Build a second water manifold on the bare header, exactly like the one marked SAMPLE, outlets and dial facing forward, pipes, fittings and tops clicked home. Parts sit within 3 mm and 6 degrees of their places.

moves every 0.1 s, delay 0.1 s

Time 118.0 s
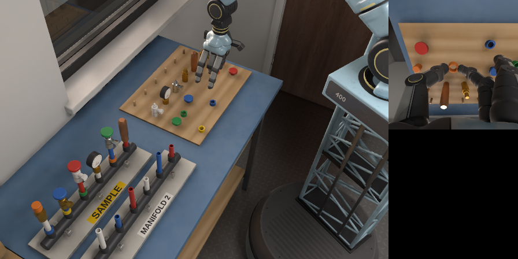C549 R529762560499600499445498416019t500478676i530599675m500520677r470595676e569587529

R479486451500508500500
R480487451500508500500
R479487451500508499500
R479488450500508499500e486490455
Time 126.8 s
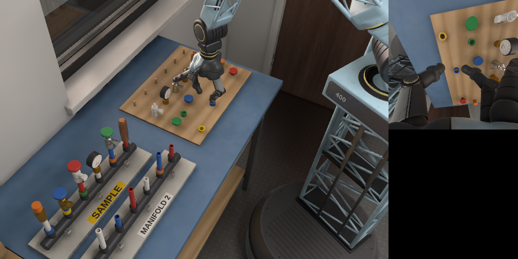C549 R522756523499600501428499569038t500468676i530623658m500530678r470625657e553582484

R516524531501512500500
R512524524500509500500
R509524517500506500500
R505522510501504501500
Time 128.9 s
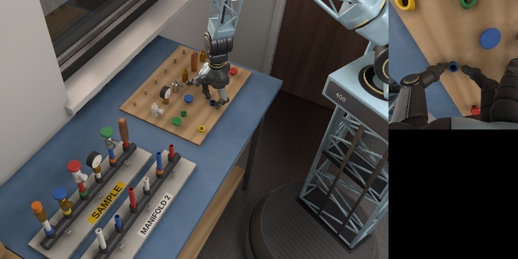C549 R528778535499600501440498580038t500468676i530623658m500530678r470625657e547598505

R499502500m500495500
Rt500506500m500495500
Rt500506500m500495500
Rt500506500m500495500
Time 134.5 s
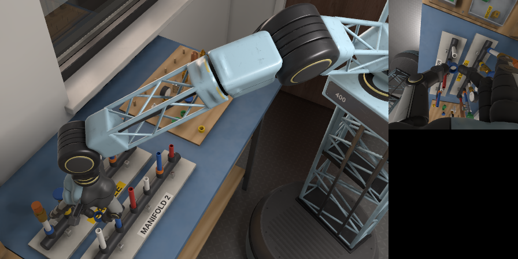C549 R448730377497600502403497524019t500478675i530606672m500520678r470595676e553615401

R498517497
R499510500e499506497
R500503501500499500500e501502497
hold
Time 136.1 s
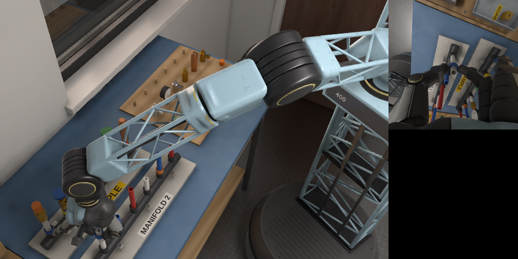C549 R447750376497600501403497523019t500478675i530606672m500521678r470595676e548627399

R501529500
R500523500
R500517500
R500509500
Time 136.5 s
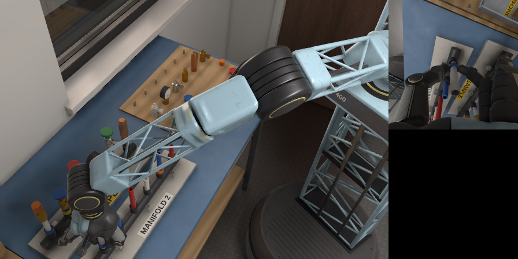C549 R447761376497600501403497523019t500478675i530606672m500521678r470595676e546634399

hold
hold
hold
Rt500504499m500492498
Rt500501500i500501500m500499500
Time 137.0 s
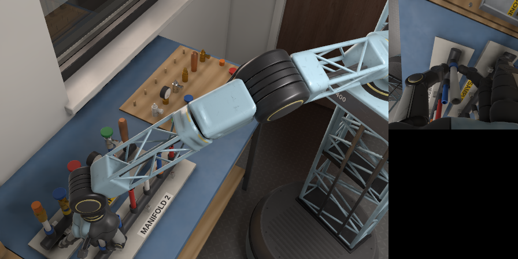C549 R447763376497600501403497523019t500478675i530606672m500521678r470595676e546634399

Rt500499500m500501500
hold
Rt500499500i500500501m500501500
Rt500499500i500500501
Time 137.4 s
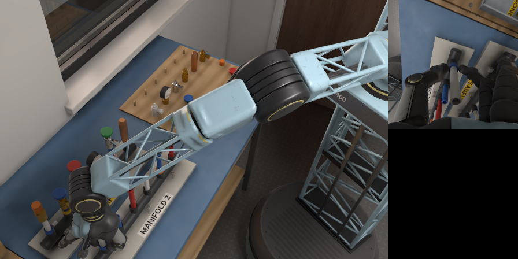C549 R447763376497600501403497523022t500477676i530607671m500523678r470595676e546634399

Rt500494500i500501500m500505500r500502499
Rt500490500i500508494m500508500r500515492
Rt500492500i500512492m500506500r500517491
Ri500512491r500516490
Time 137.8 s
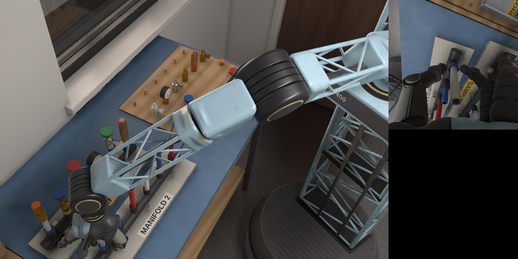C549 R447763376497600501403497523036t500469676i530612667m500529678r470607671e546634399

Ri500511491r500514490
Ri500509493r500512491
Rr500510492
hold
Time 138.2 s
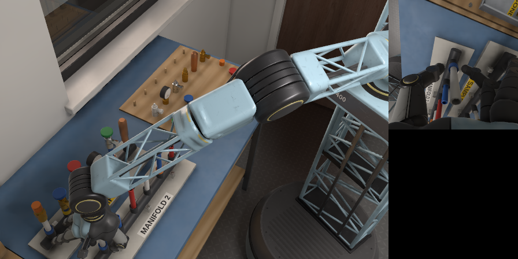C549 R447763376497600501403497523038t500468676i530623658m500530678r470622659e546634399

Ri500501499r500502498
Rr500503497
R501495500
R501486500
R500475500
R500467501
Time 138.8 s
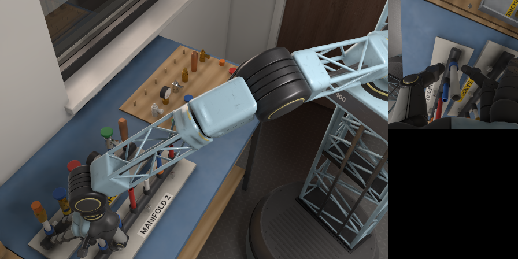C549 R447759375497600501403496523038t500468676i530623659m500530678r470622659e547630399

R500458501
R501451501e511472501
R504450506500499500500r500504496e513468503
R509453515500498500500e514462508
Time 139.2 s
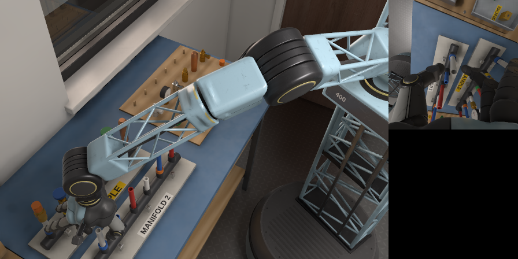C549 R447740376496600501403496523038t500468676i530623659m500530678r470622659e552617400

R515461527500496499500e515459512
R521471537500494499500
R525483542500493499500
R526491544500493499500
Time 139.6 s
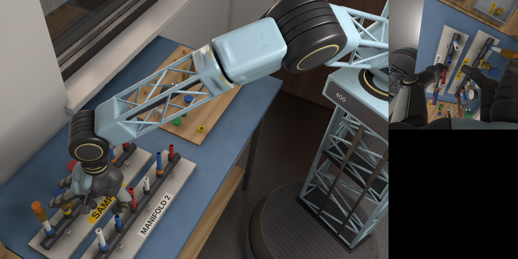C549 R454725389496600500401496516038t500468676i530623659m500530678r470622659e558598407

R526497546501493499500
R527500547501493499500
R528503546500493499500
R527505546500493499500
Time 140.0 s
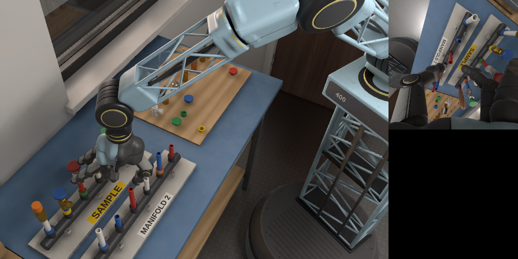C549 R465724409496600500400496505038t500468676i530623659m500530678r470622659e563585418

R526506546501492498500
R526507545501492498500
R527507546500493499500
R527506547500493500500
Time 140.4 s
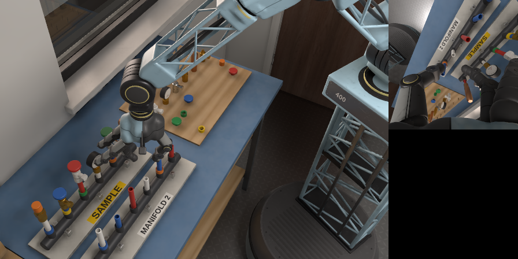C549 R477727429497600500400497493038t500468676i530623659m500530678r470622659e564577429

R527507546500493499500
R526508545500493499500e502490524
R526509545500493499500
R527510545500493499500
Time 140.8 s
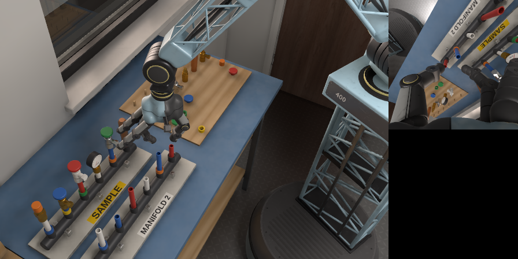C549 R488730449497600499402497482038t500468676i530623659m500530678r470622659e565572441

R526511545500493499500
R525513545501493500500
R526516543501493500500
R526519543500493499500
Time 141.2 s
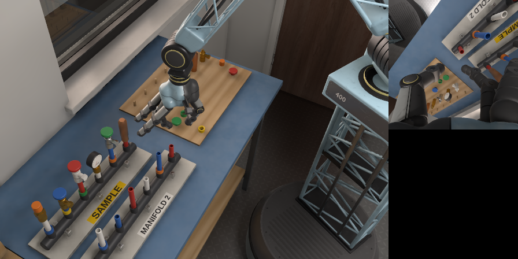C549 R499735469497600499404497471038t500468676i530623659m500530678r470622659e564570455

R524522542500494499500
R522526540500494500500
R522530536500494500500
R520533533500495500500
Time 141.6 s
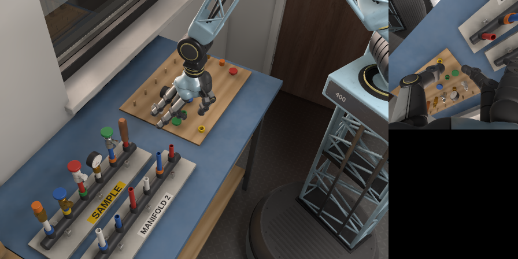C549 R509746487498600499408498461038t500468676i530623659m500530678r470622659e559574471

R516536527500496500500
R511537520500497500500
R508534513
R505530508501499500500
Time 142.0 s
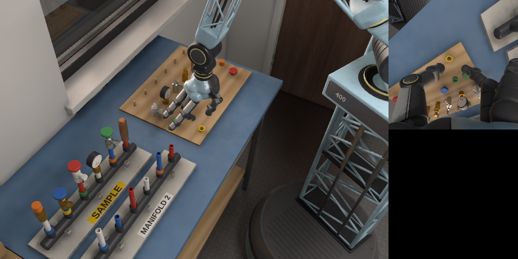C549 R515762498499600499410498456038t500468676i530623659m500530678r470622659e551584484

R502525504
R501520502
R501512501
R501504500
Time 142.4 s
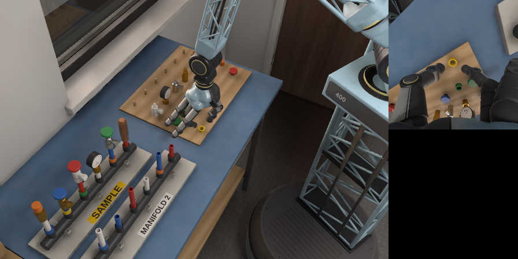C549 R516772500499600499410499456038t500468676i530623659m500530678r470622659e546591487

hold
hold
hold
R500506500
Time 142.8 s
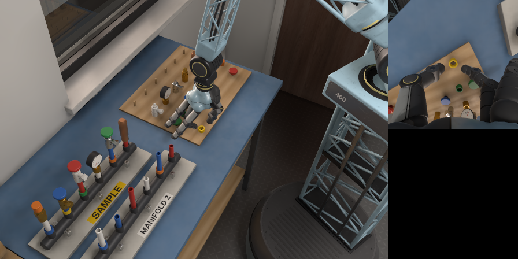C549 R516773500499600499410499456038t500468676i530623659m500530678r470622659e546592487

R500512500
R500514500
R499511500
R500506500
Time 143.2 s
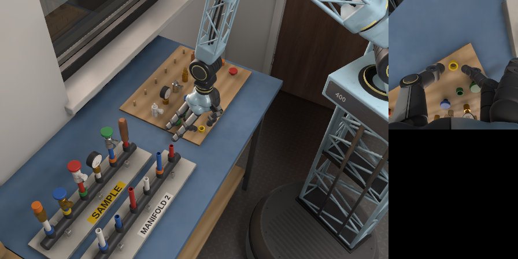C549 R516777500499600499410499456038t500468676i530623659m500530678r470622659e543596489

hold
hold
hold
R500501500t500503500m500496500r500503498
R500502500t500505500m500494500
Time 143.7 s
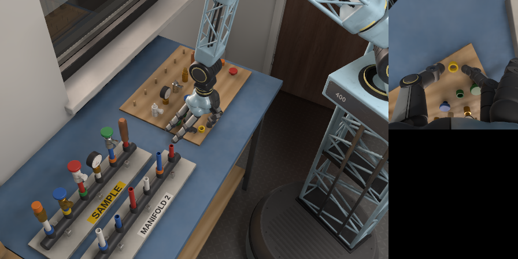C549 R516778500499600499410499456038t500468676i530623659m500530678r470622659e543597489

R500502500
Rt500505500m500494500
Rt500505500m500494500
Rt500505500m500494500
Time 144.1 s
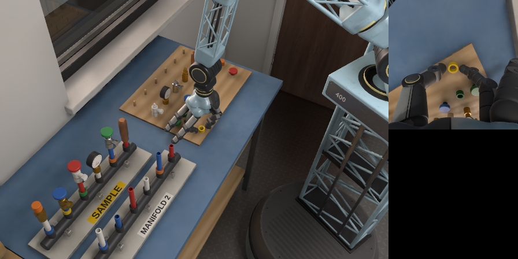C549 R516779500499600499410499456026t500473676i530623659m500523678r470624657e543597489

Rt500505500m500494500
Rt500501500m500498499
Rt500504499i500500499m500493497r500498502
Rt500507497i500496503m500487495r500493506
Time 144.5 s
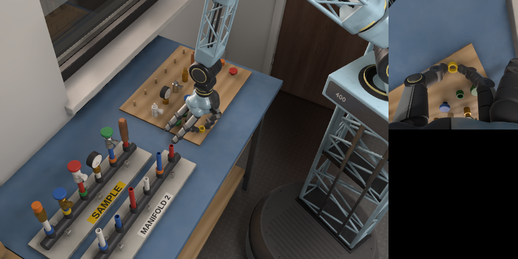C549 R516779500499600500410499456021t500475676i530623659m500520679r470625657e543597489

Rt500509496i500493506m500485494
R500499499i500493506r500492506
R500494499t500510497i500494504m500485495r500492506
R500490500i500495503r500492506
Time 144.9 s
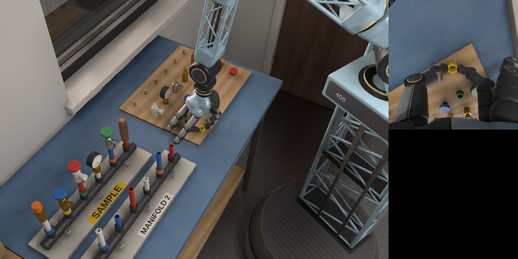C549 R516779500499600499410499456018t500476675i530613667m500518678r470617663e543596489

R500488500i500496503r500492505
R501490500i500493504r500492505
R500494500m500485494r500492505
R500498500i500497502r500492505
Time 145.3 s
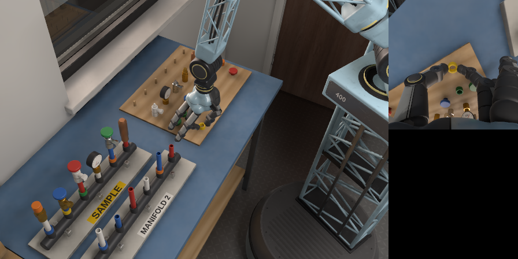C549 R517774500499600499410498456018t500477676i530606671m500518678r470607670e546593488

Ri500496502r500492505
hold
R500498500i500498501
R499490499i500498501r500499500
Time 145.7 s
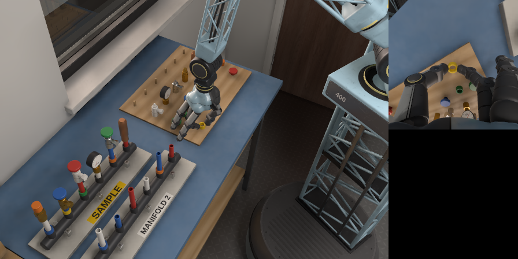C549 R517774500499600499410499456018t500477676i530601674m500518678r470599675e546592488

R499481498
R497471493500502500500
R493463488500504500500i500498501r500498501
R488460480500507500500e519473464
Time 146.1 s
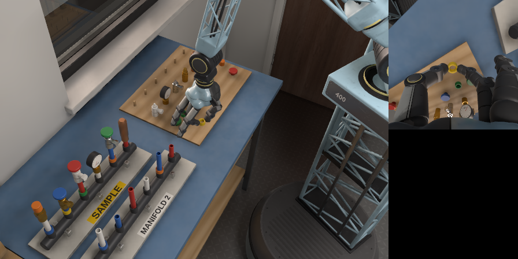C549 R515764498498600499410498457018t500477676i530600675m500518678r470598675e552583482

R484460472500509500500e518476456
R479463465500511499500
R477468461500513499500
R476474459500514500500
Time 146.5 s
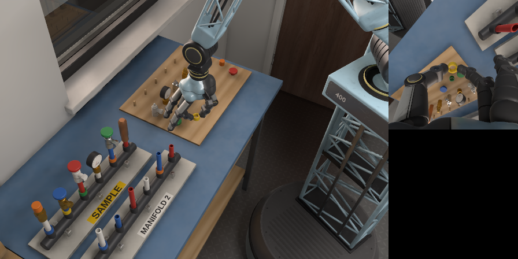C549 R508747485498600499404498471018t500477676i530599675m500518678r470596676e559574463

R474477457500514500500
R474480456500514500500
R473483455500514500500
R473485455500514500500
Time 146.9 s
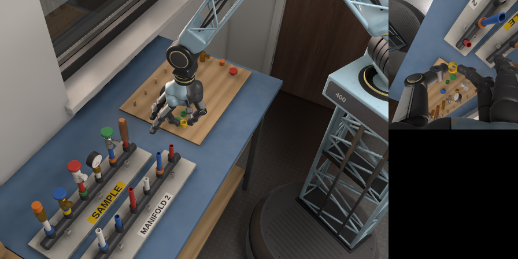C549 R497737466498600500400498493018t500477676i530599675m500518678r470596676e563573445

R473486454500515500500
R473487453500515500500
R472488453501515500500e502512461
R472489454501515500500e501515462
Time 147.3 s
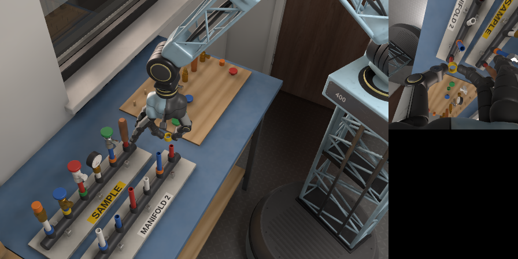C549 R485731445498600500401498516018t500477676i530599675m500518678r470596676e564578429

R472490453500515501500e501516466
R473492454500515501500e500518469
R473494454500515501500e498520470
R472498453500515501500e495524471
